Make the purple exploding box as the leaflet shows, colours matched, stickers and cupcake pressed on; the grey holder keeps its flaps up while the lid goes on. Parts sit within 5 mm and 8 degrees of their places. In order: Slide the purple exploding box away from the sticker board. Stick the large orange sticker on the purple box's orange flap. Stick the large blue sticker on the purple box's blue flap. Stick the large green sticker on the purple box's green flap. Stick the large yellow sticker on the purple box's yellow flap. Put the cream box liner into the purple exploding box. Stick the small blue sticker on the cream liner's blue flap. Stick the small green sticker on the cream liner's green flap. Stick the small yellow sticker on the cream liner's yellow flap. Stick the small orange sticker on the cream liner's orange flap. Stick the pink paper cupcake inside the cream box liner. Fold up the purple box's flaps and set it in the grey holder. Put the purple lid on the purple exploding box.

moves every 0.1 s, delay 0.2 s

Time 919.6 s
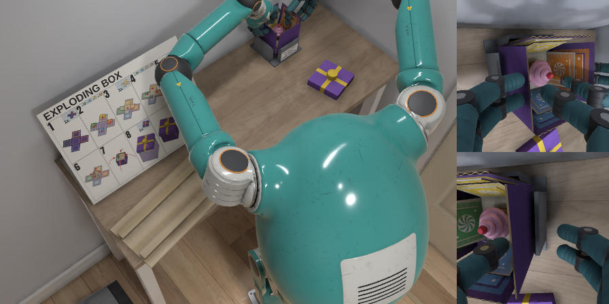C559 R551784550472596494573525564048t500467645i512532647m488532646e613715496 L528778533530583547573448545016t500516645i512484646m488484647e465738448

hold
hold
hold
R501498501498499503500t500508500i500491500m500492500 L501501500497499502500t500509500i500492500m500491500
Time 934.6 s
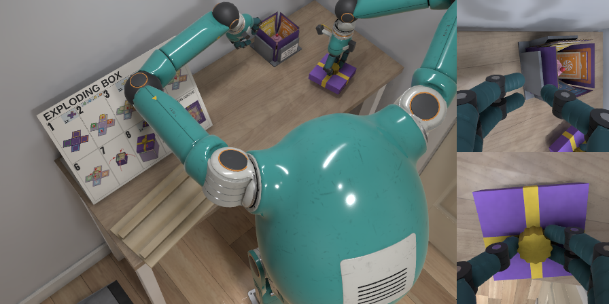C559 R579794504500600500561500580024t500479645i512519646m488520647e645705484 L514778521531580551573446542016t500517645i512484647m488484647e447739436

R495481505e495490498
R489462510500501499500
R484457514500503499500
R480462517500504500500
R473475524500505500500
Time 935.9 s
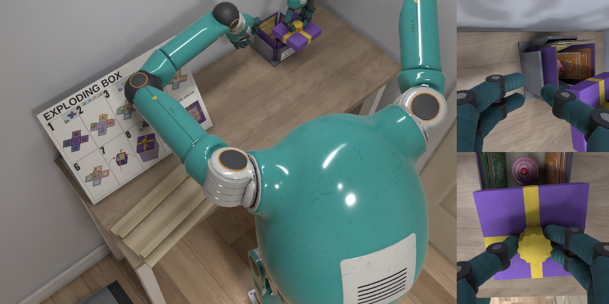C559 R548773532502600500575498567023t500480645i512519646m488520647e609702492 L514778521531580551573446542016t500517645i512484647m488484647e447739436

R483500515501502500500
R491500509
hold
hold
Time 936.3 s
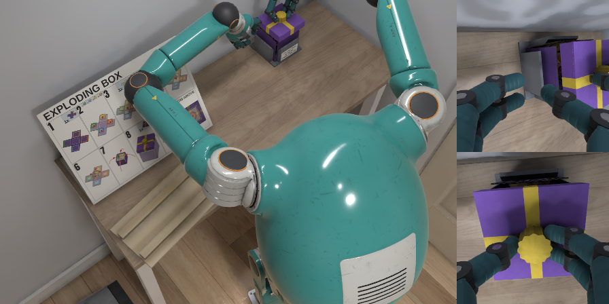C559 R537774541502600500578498562023t500480645i512519646m488520647e593709493 L514778521531580551573446542016t500517645i512484647m488484647e447739436

hold
R501501498503500500500
R502503497505500501500
R503504496506500501500
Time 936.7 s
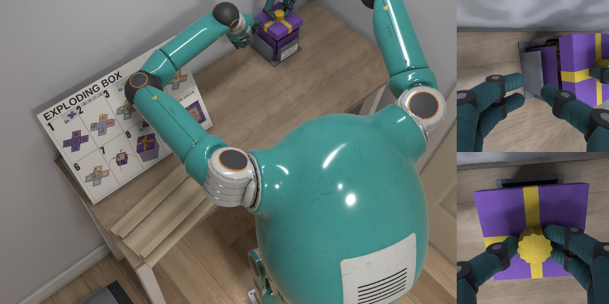C559 R536774542502600501578498562023t500480645i512519646m488520647e591709493 L514778521531580551573446542016t500517645i512484647m488484647e447739436

R502504496506499501500
R501504497504499501500e506491498
R500504498502500500500e502495498
R500503499
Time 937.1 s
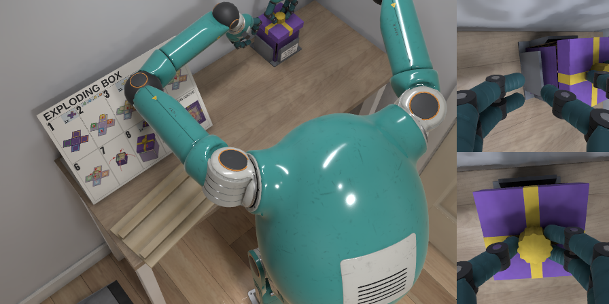C559 R537775540501600509578494562023t500480645i512519646m488520647e597706493 L514778521531580551573446542016t500517645i512484647m488484647e447739436

hold
R500501502
R500500504
R500500504
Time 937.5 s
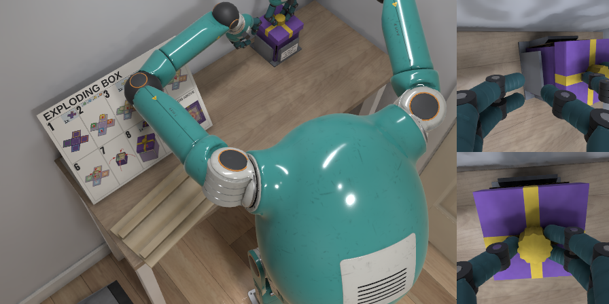C559 R537777540501599511578492562023t500480645i512519646m488520647e598705492 L514778521531580551573446542016t500517645i512484647m488484647e447739436

R501500504
R501501503498500500500
R500502503496500501500
R500503503495500501500
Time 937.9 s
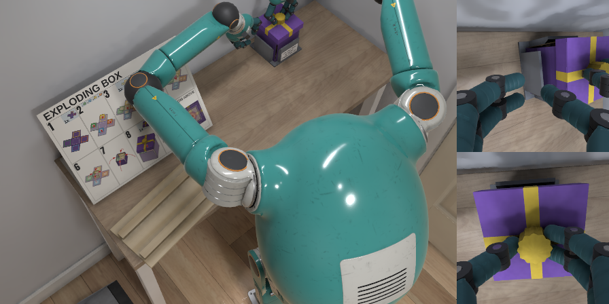C559 R537777542501599511578493562023t500480645i512519646m488520647e597706492 L514778521531580551573446542016t500517645i512484647m488484647e447739436

R500503502495500500500
R500503500496500500500
R500504500497500500500
R500503500
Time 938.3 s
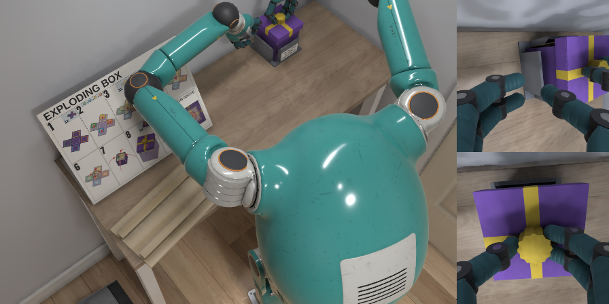C559 R537778542500600504578498563023t500480645i512519646m488520647e595709493 L514778521531580551573446542016t500517645i512484647m488484647e447739436

hold
hold
hold
R500503499
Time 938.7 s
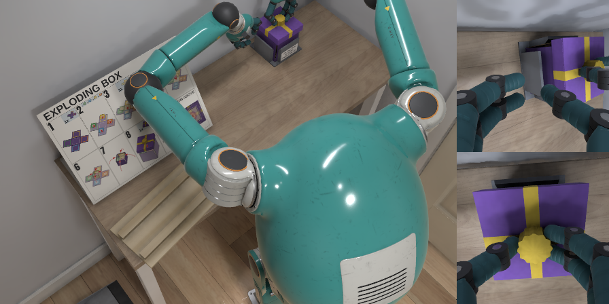C559 R537779542500600501578499563023t500480645i512519646m488520647e594711494 L514778521531580551573446542016t500517645i512484647m488484647e447739436

R500506499
R500508499
R500507500
R501506500
R501505500
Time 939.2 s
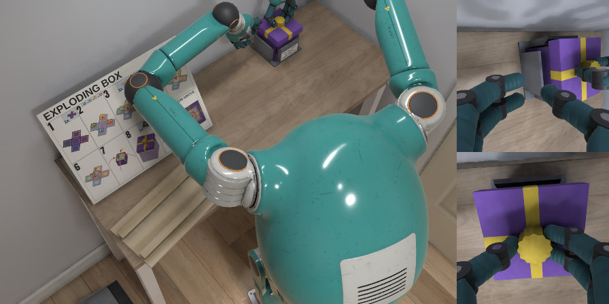C559 R537781542500600501578499563023t500480645i512519646m488520647e594712494 L514778521531580551573446542016t500517645i512484647m488484647e447739436

R500504500
R500505500
hold
hold
R501504500t500508497i500494498m500493498 L502498493t500509501i500492500m500491500
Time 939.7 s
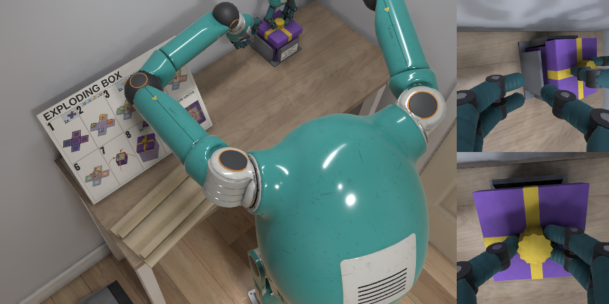C559 R537783542500600501578499562023t500480645i512519646m488520646e594713494 L514778521531580551573446542016t500517645i512484647m488484647e447739436

R501503500t500499500i500499500m500499500 L504495485t500512501i500488500m500488500
R501502500t500499500i500501500m500501500 L504493481t500511500
R500501500t500498500i500503500m500503500 L504493482
R500500500t500497500i500504500m500504500 L505494482
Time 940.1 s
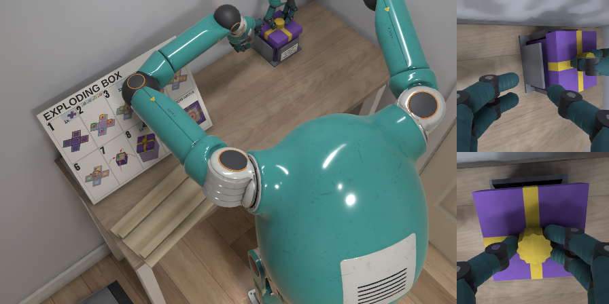C559 R537783542500600501578499562025t500478645i512520646m488521647e594713494 L515777517531580551573446542032t500525646i512476647m488476647e446738435

R500497500t500492500i500509500m500508500 L505494482
R500487500t500481500i500516500m500515500 L505493481
R501476498t500485500 L505493481e495492495
R508473490t500491500 L505494481
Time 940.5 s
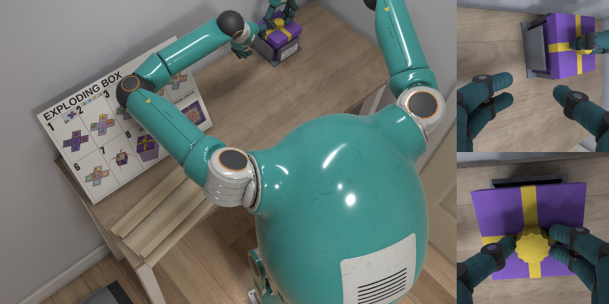C559 R537781542500600501578499563037t500473645i512526646m488527647e594712494 L518774509531580551573446542040t500529645i512472647m488472647e443737433

R517474480t500498500e527474495 L505494481
R524477472e537471492 L505494482
R528481466e543474490 L505494482
R530483464e544479488 L505494481
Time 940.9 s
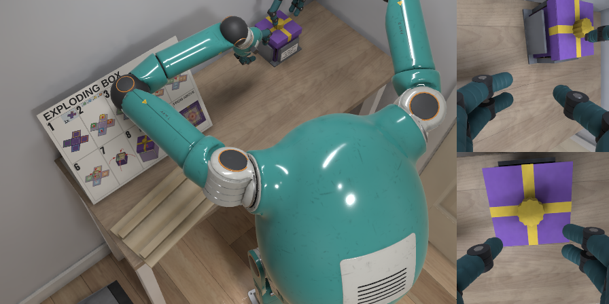C559 R542770536500600502578499563060t500461645i512537646m488538647e601704492 L520771500531580551573446542040t500529645i512472647m488472647e440734430

R528484466e539484488 L504494483
R517491479e523492492 L503497489
R505497493499500500500
L500501500500500500500
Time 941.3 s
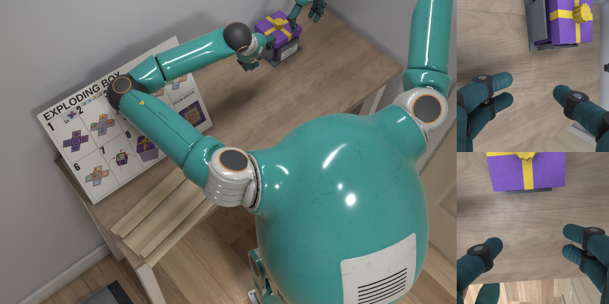C559 R555763521500600502578499563060t500461645i512538646m488538647e620695487 L522768493531580551573446542040t500529645i512472647m488472647e439732428

hold
L500500500
hold
hold
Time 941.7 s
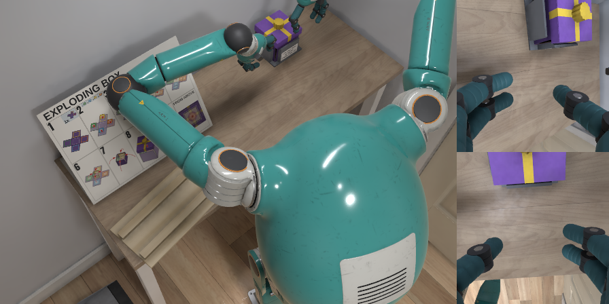C559 R555763521500600501578499563060t500461645i512538646m488538647e621694487 L522768492531580551573446541040t500529645i512472647m488472647e439732428

hold
hold
hold
hold
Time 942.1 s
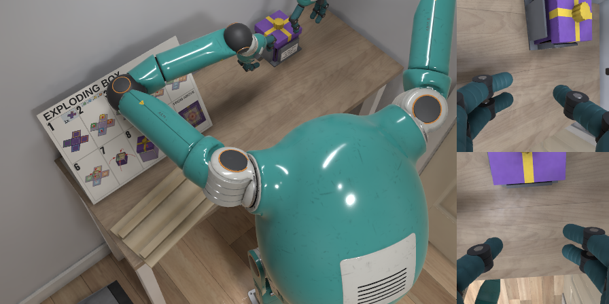C559 R555763521500600501578499563060t500461645i512538646m488538647e621694487 L522768492531580551573446541040t500529645i512472647m488472647e439732428

hold
hold
hold
hold
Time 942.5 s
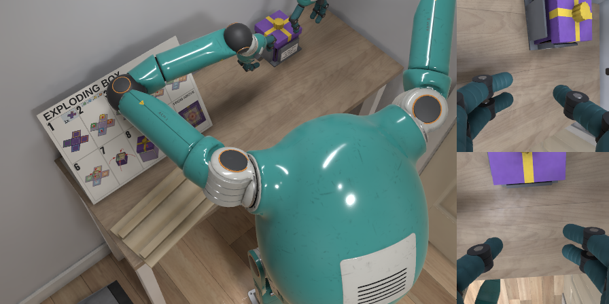C559 R555763521500600501578499563060t500461645i512538646m488538647e621694487 L522768492531580551573446542040t500529645i512472647m488472647e439732428

done
